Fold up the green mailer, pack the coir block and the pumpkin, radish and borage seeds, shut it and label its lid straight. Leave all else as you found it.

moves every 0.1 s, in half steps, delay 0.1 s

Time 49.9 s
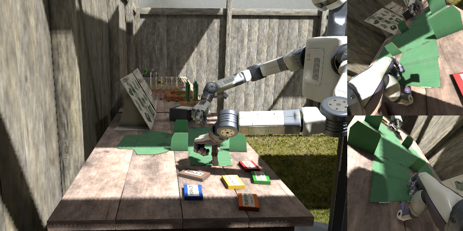C512 R539607666491599485450483415030t516516607i516578608m506544574r490540566l478539560e624540725 L533607529492598516543518411030t516484607i516421607m506457574r490460566l478461560e623554482

R498526496 L502526506
R498514496 L500514506
R500506490 L502508510
R501506484 L501508516
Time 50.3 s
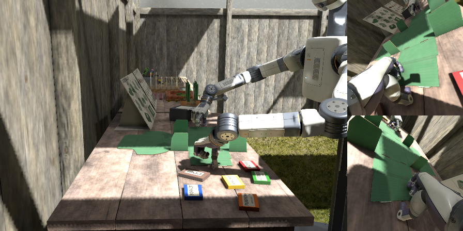C512 R538610665491599485450483415030t515516607i516578608m506544574r490540566l478539560e623542724 L533610530492598516543518411030t515484607i516421607m506457574r490460566l478461560e622556483

R499506484 L499508518
R499504486t501499501e494496498 L499506514t502500500
hold
Rt502500500
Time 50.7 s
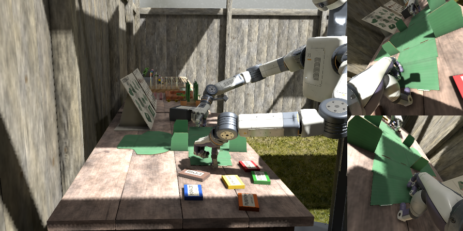C512 R538610663491599486450483415031t514515607i516578608m506544574r490540566l478539560e622542724 L533610532492599515543517411031t514486607i516421607m506457574r490460566l478461560e622556484

Rt503501500 Lt503498500
Rt503502499
Lt504498499
Rt504502499 L500506510
R500502492t504503499 L500504512t504497499
R500500492 L500500512t504497499
R500496492 L500496512t505497499
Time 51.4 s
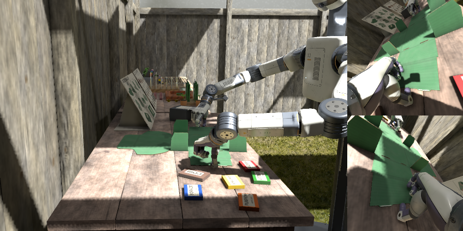C512 R538610663491599486450483415032t515514607i516578608m506544574r490540566l478539560e622541724 L533610532492599515543517411032t515486607i516421607m506457574r490460566l478461560e622556484

R500488490 L502488512
R500478488t504503498 L501478514t504496498
R503468482t504504498 L501466518t504496498
R501458476 L501458524e494480492
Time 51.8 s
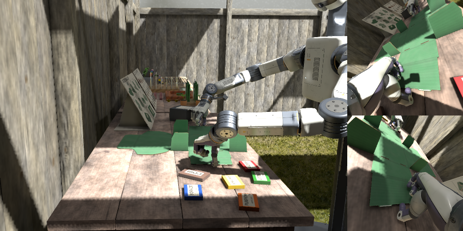C512 R538609663491599486450483415032t515514608i516578608m506544574r490540566l478539560e622540724 L533609532493599515542517411032t516486608i516421607m506457574r490460566l478461560e622555483

R501462474 L501464526t504495497
Rt505505497 L501480522
R501498484
hold
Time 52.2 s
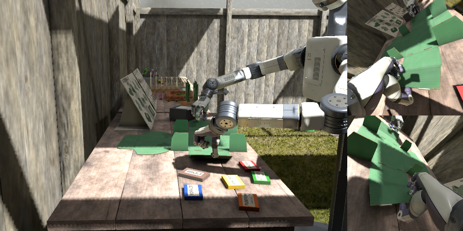C512 R538601662491599486450483415031t515515607i516578608m506544574r490540566l478539560e622537725 L533601534492599515543517411030t516484607i516421607m506457574r490460566l478461560e622552481

Lt503497498
hold
R501504484 L499504518
R499488472 L501488530
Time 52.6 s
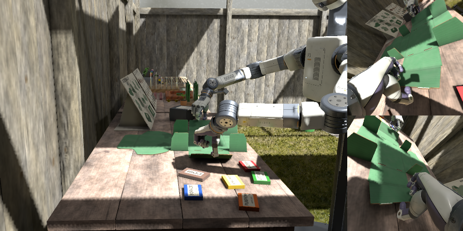C512 R538600662491599486450483415029t516517607i516578608m506544574r490540566l478539560e622537725 L533601534492599515543517411029t516483607i516421607m506457574r490460566l478461560e622552481

R498470458t504502499 L502470546t503498499
R498464444t504501499 L504466558
R498474450496500500500 L502476552t502499499
R498484488488500506500 L498486512512500504500t502501500
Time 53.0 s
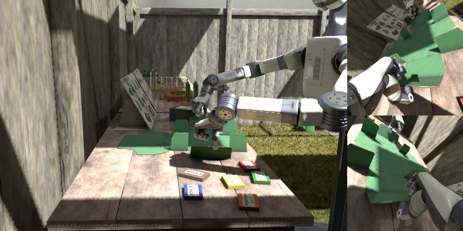C512 R538595657491599486450483415028t517518606i516578608m506544574r490540566l478539560e621536725 L533595538492599515542517411028t517482606i516421607m506457574r490460566l478461560e620550481

R499494534482500511500t502498500 L495494468522498509500
R501522566482502511500t498498501 L495522436520498509500t499503501
R503554566488500508500t497497501e532526509 L499552434514500507500t498502501
R502578548494500504500e512532496 L498578454
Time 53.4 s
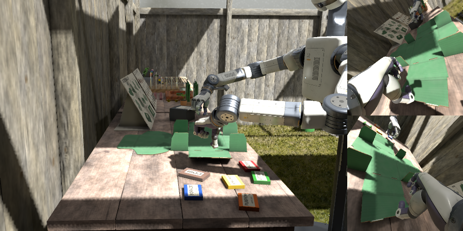C512 R537593659486596476452472417029t519517606i516578608m506544574r490540566l478539560e625538727 L533594536488596525542528414028t518482606i516421607m506456574r490460566l478461560e624553480

R497580526t498499500e504532490 L497580474t498501500
R498554496498500502500 L500552506502500502500
R501524476498500502500 L503522524
R502502460498500502500 L502502540502500502500
